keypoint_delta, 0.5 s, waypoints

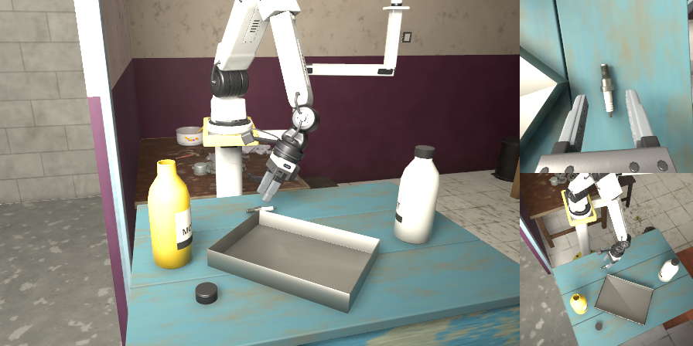R 15 354 844, -46 88 -11, -23 0 97, 40. Camera 405, 0 34 94, 100 -1 0

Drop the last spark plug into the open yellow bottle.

R493533498502499500500499499
